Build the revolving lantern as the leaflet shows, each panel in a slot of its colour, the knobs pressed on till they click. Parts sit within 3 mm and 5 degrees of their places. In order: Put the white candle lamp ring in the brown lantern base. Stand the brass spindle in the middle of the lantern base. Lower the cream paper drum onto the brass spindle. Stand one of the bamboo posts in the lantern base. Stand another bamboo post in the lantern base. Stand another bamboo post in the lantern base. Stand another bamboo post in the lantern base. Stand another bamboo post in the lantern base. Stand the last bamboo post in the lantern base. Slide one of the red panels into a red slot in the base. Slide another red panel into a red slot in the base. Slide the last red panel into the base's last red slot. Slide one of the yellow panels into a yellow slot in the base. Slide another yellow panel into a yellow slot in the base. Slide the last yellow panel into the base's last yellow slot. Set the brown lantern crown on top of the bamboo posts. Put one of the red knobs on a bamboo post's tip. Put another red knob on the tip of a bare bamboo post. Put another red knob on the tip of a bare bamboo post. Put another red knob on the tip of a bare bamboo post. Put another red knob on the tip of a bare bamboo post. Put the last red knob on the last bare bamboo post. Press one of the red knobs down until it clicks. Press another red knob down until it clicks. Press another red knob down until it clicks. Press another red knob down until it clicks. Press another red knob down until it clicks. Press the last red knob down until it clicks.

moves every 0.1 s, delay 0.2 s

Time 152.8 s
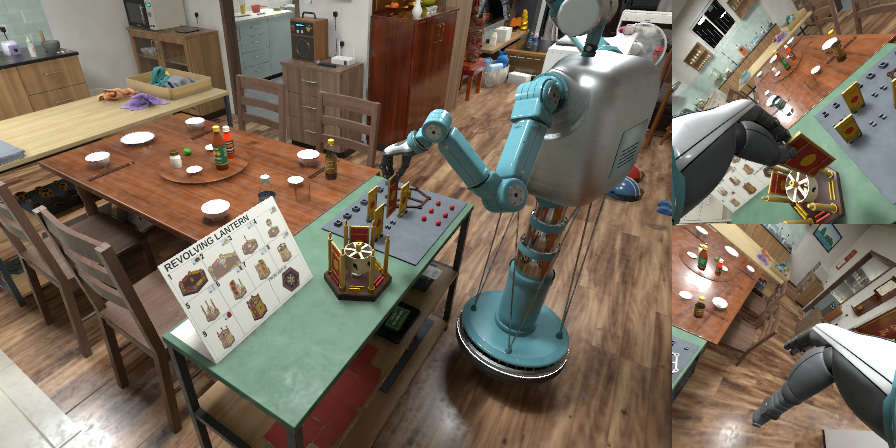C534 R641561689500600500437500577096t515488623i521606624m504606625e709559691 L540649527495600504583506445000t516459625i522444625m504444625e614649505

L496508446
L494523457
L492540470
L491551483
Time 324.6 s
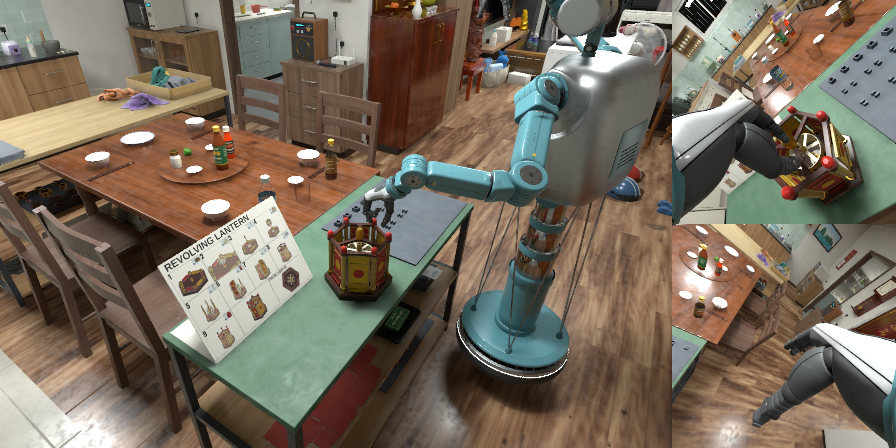C534 R641561689500600500437500577096t515488623i521606624m504606625e709559691 L523672513501600500584499446014t515474624i515432625m506457575e612629491

L458507530
L461510527
L472513519
L484514510
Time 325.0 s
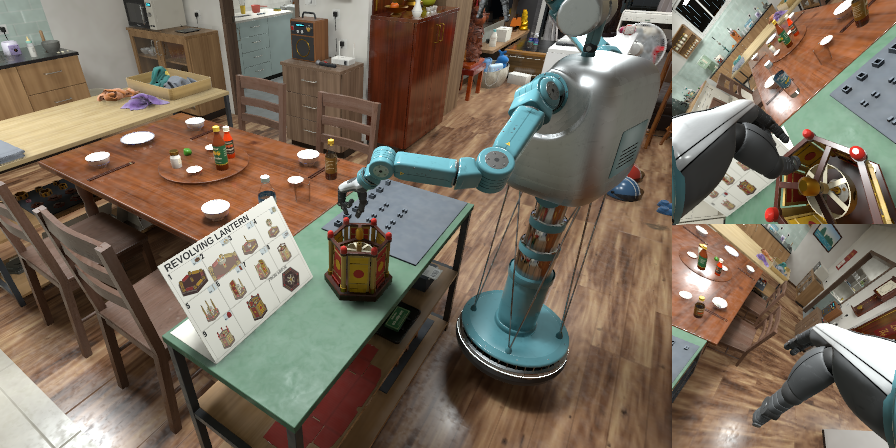C534 R641561689500600500437500577096t515488623i521606624m504606625e709559691 L505674525501600500584499446014t515474624i515432625m506457575e594624500

L493510504
hold
hold
hold
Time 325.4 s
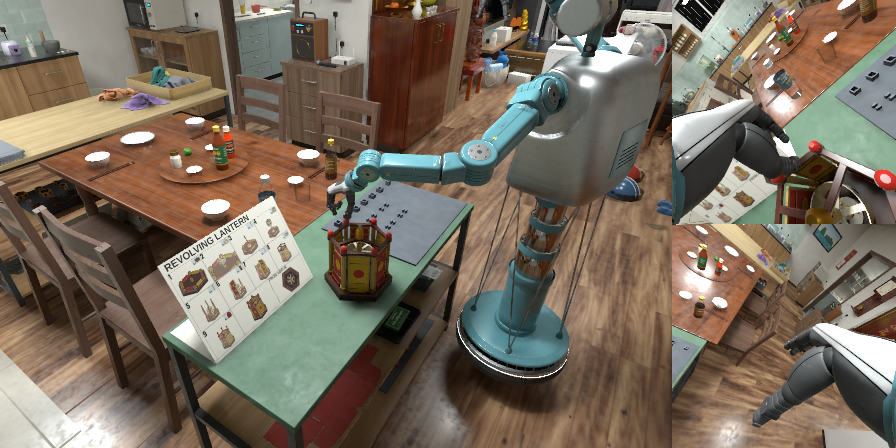C534 R641561689500600500437500577096t515488623i521606624m504606625e709559691 L500678528500600500584499446014t515474624i515432625m506457575e589623504

hold
L500510500
L501519500
L501524500500501500500
L500523501
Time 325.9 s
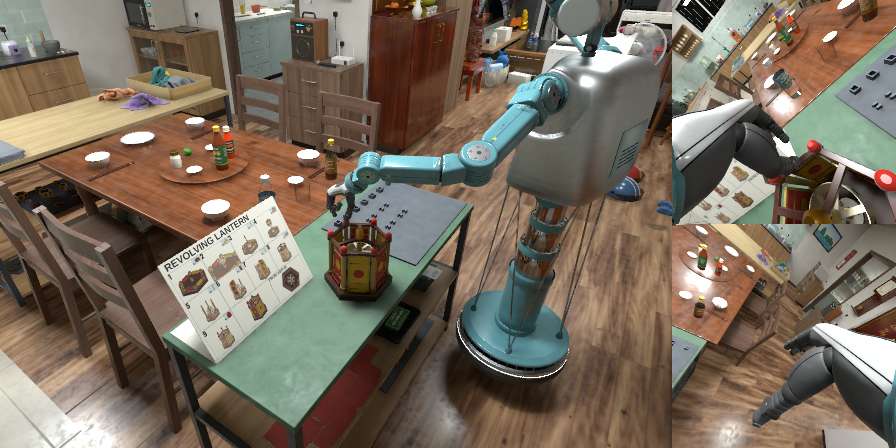C534 R641561689500600500437500577096t515488623i521606624m504606625e709559691 L500682528500600500584499446014t515474624i515432625m506457575e589625504

L500520501
L500516500
L500513500
L500511500
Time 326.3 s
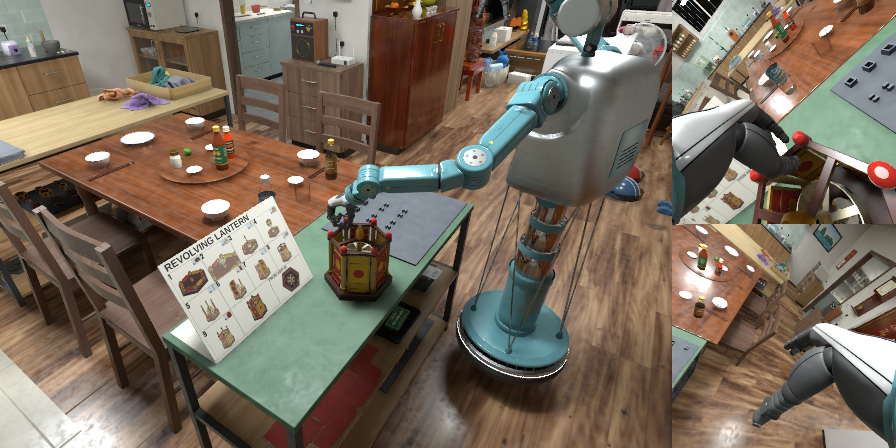C534 R641561689500600500437500577096t515488623i521606624m504606625e709559691 L500691528500600500583500445014t515474624i515432625m506457575e589629508

L500507500
hold
hold
hold
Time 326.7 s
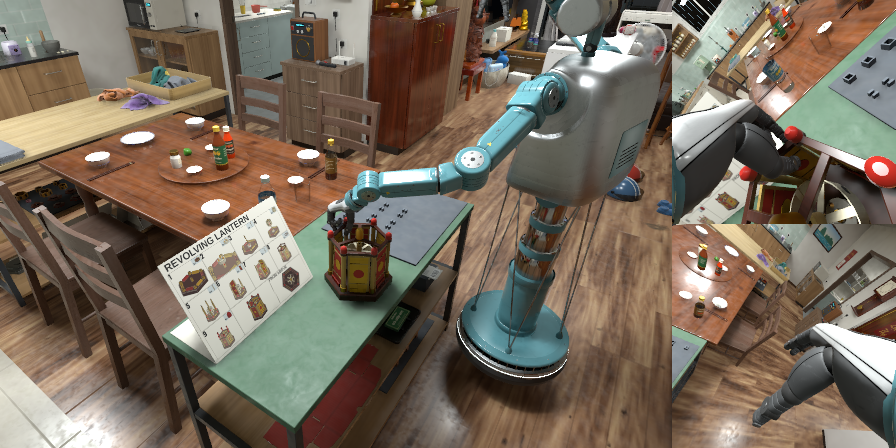C534 R641561689500600500437500577096t515488623i521606624m504606625e709559691 L500694528500600500583500445014t515474624i515432625m506457575e588630509

L501500499t500496500i500504500
hold
L501500499i500504500
L501500499t500497500i500504500
Li500504500
L501500500t500497500
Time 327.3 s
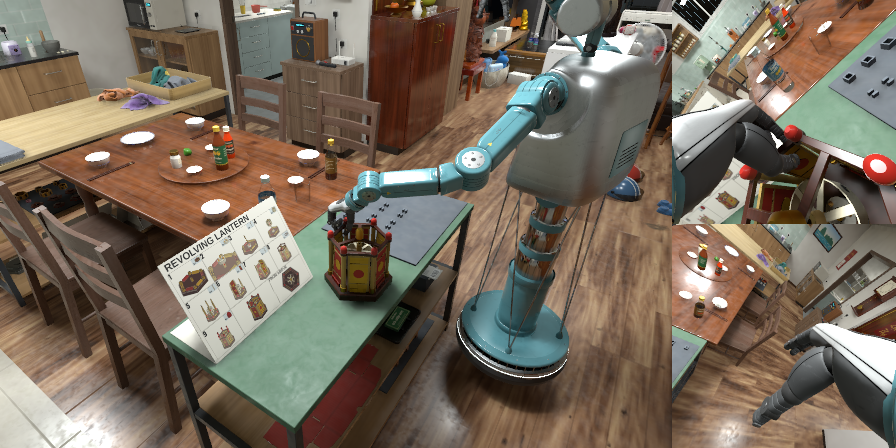C534 R641561689500600500437500577096t515488623i521606624m504606625e709559691 L501694527500600500584500445008t515470624i515436625m506457575e589630508

L501500499i500503499m500500499
L501500499t501489497i502511496m500500497
Lt500501500i500501500m500499500
Lt501494499i501505499m500500499
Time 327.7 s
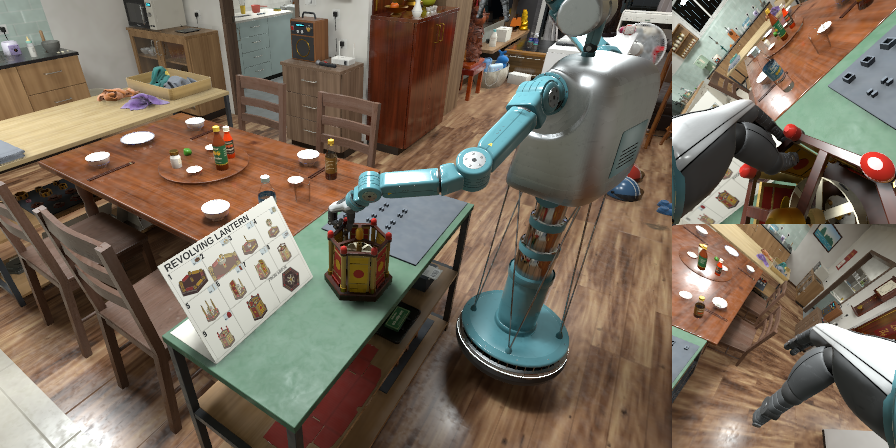C534 R641561689500600500437500577096t515488623i521606624m504606625e709559691 L501694527500600500584500445003t515467624i516440625m506457574e589630508

Lt501489496i502510496m500500497
Lt501487496i502512496
Lt500492497i501508497m500500497
Lt500495498i500505498m500500497
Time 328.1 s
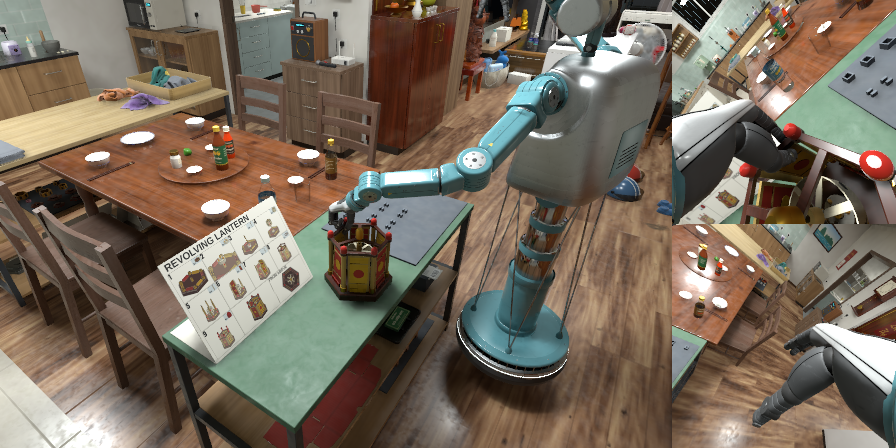C534 R641561689500600500437500577096t515488623i521606624m504606625e709559691 L501694527500600500584500445000t516461623i517446623m506457571e589630508

Lt500497499i500503499m500500497
Lt500499500i500501500m500500497
Lt500500501i500500501
Lt500499500i500501500m500500501
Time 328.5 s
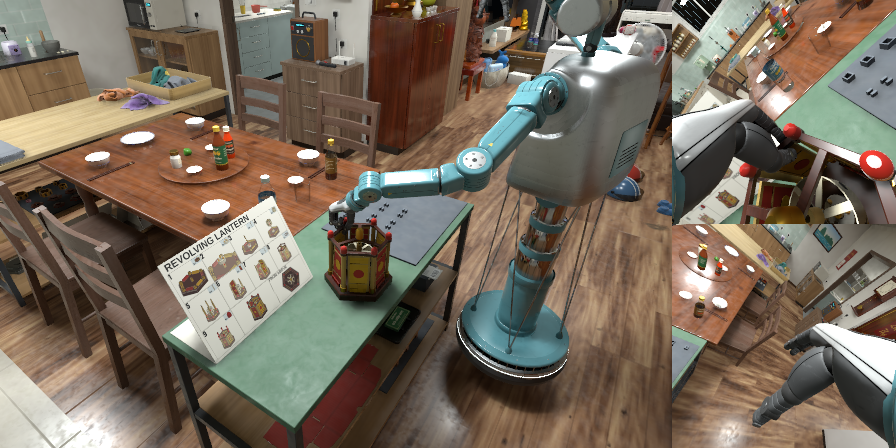C534 R641561689500600500437500577096t515488623i521606624m504606625e709559691 L501694527500600500584500445000t516462623i517446624m507456568e589630508

Lt500500499i500500499
Lt500501499i500499499
L499500500t500502499i500498499
Lt500502500i500497500
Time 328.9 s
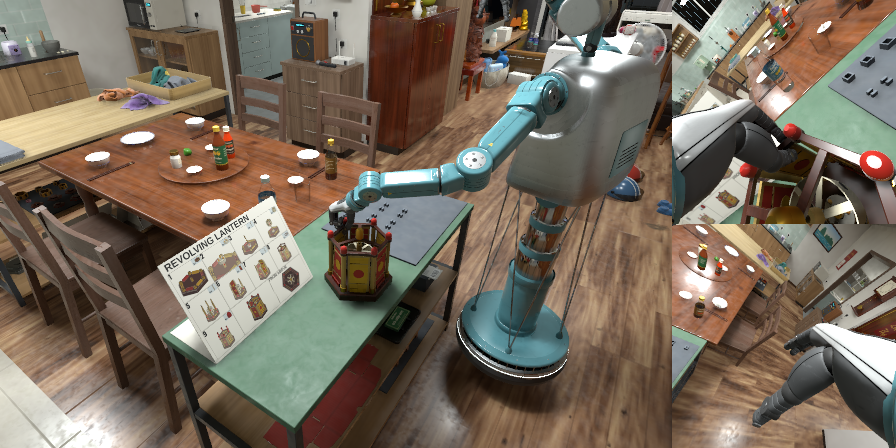C534 R641561689500600500437500577096t515488623i521606624m504606625e709559691 L501694527500600500584500445000t516463623i516445624m507456568e589630508

Lt500504500i499496500
Lt500505501i499494501m500500502
Lt500506502i499494502m500501503
Li500494502m500501504
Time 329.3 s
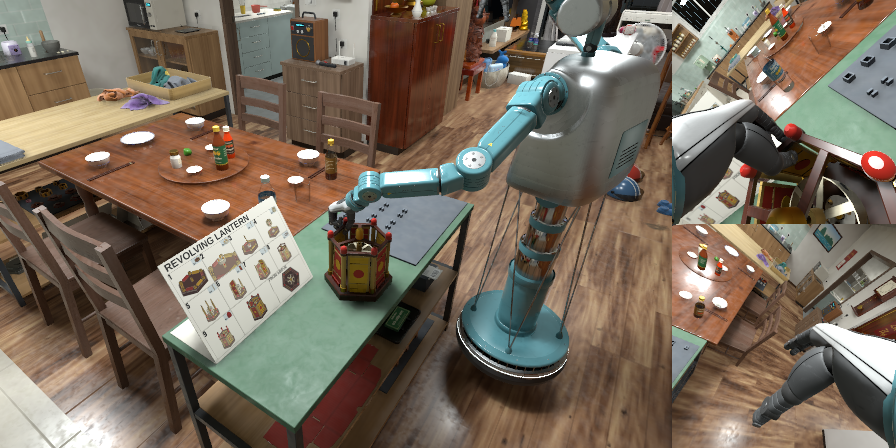C534 R641561689500600500437500577096t515488623i521606624m504606625e709559691 L501694527500600500584500445005t515468623i516439624m507456569e589630508

Lt500503501i500496501
L500498500t500503500i500497500m500500502
L500489500i499497500m500499502
L500479500t500502500e502487489
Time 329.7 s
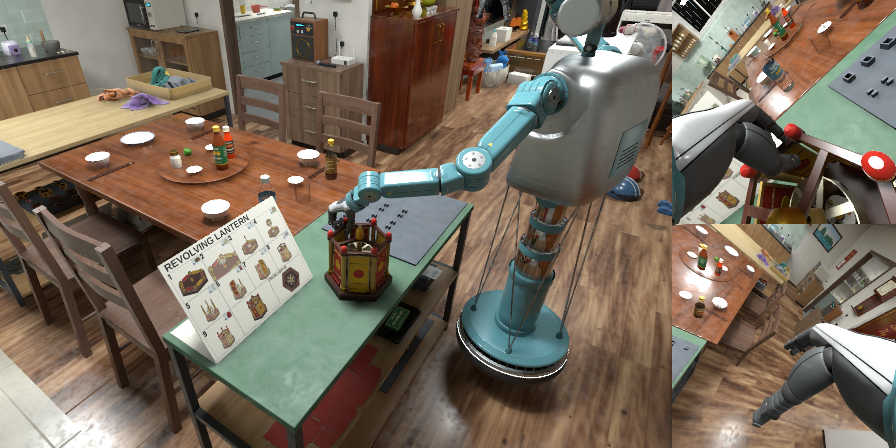C534 R641561689500600500437500577096t515488623i521606624m504606625e709559691 L501693527500600500584500445011t515472624i516434625m507457573e589630508

L501472500
L500471499501498500500
L499476496501492500500
L497482492500486500500
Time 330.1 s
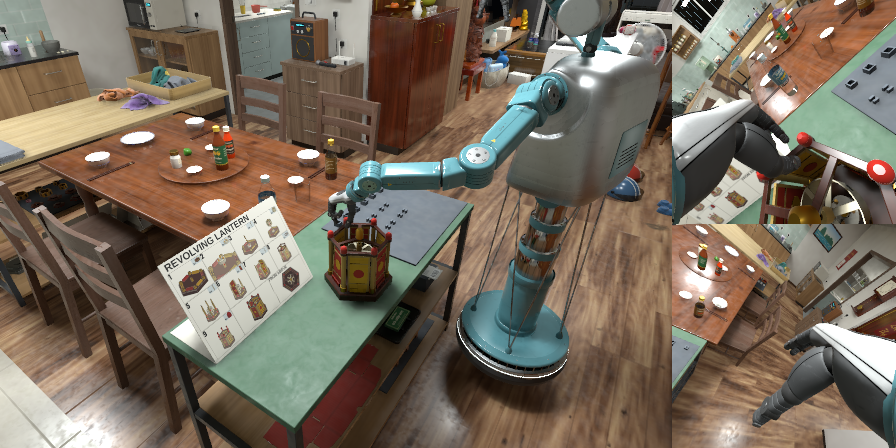C534 R641561689500600500437500577096t515488623i521606624m504606625e709559691 L501683527500600500584500446014t515474624i515432625m507456574e590625503

L496488490500482500500
L496492489500481500500
L497495489500481500500
L497496489500481500500
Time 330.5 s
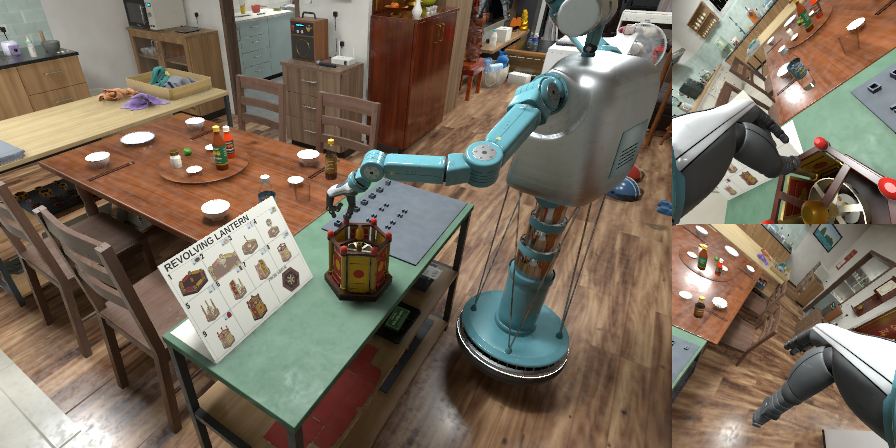C534 R641561689500600500437500577096t515488623i521606624m504606625e709559691 L500677523500600500595500468014t515474624i515432625m507456574e592623500

L496496489500480500500
L496497489500480500500
L496498489500481500500
L496498490500481500500
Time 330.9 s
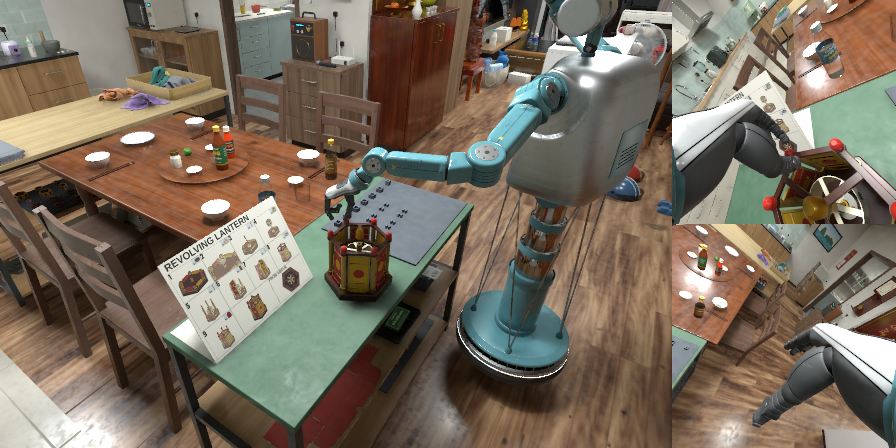C534 R641561689500600500437500577096t515488623i521606624m504606625e709559691 L498675518500600500600500500014t515474624i515432625m507456574e593622499

L497499490500481500500e496494501
L497500489499481500500e495496503
L496502489499481500500e494497505
L496503490500482500500
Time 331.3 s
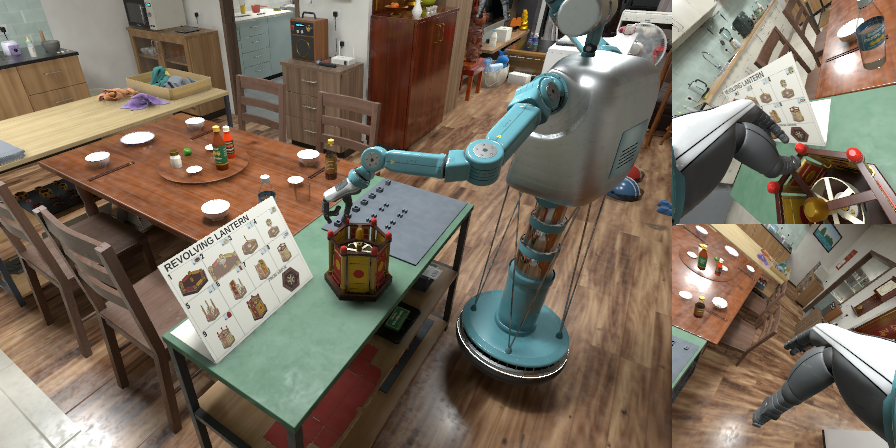C534 R641561689500600500437500577096t515488623i521606624m504606625e709559691 L497675513500600500597500524014t515474624i515432625m507456574e591621500

L497507492500486500500
L499510495500490500500
L500507497
L500502499
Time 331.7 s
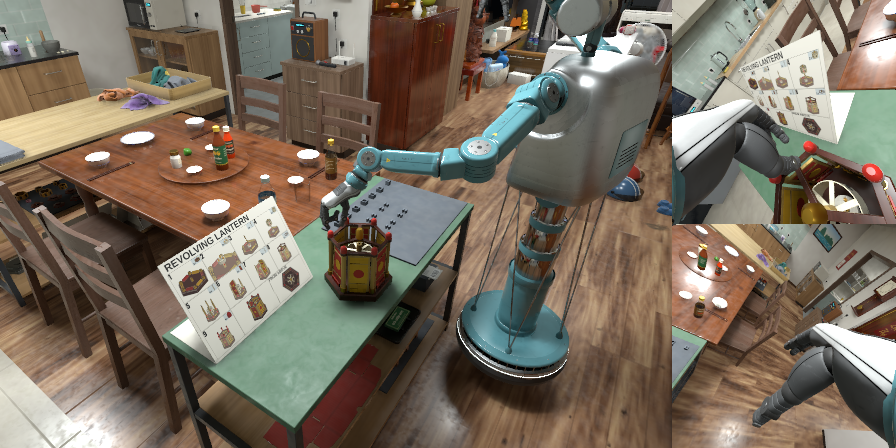C534 R641561689500600500437500577096t515488623i521606624m504606625e709559691 L496678510500600500590500544014t515474624i515432625m507456574e589621502

hold
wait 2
L500509500
L500519500
L501524500
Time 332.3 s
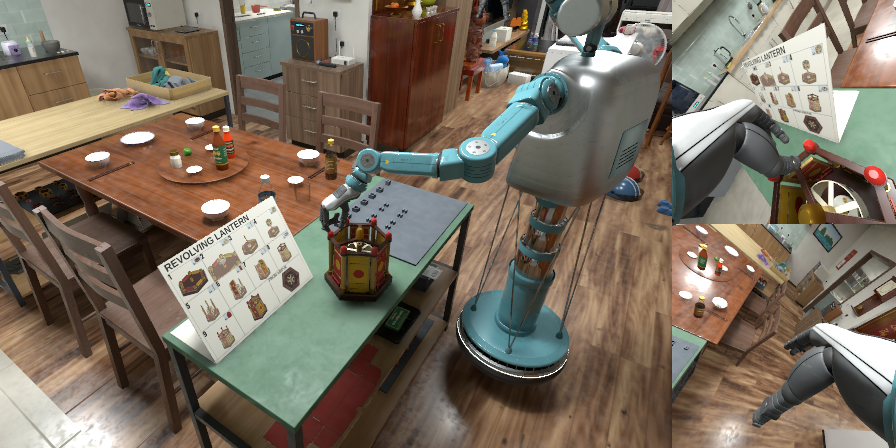C534 R641561689500600500437500577096t515488623i521606624m504606625e709559691 L496681510500600500589500545014t515474624i515432625m507456574e589621503

L501524500
L500520499
L500516500
L500513501
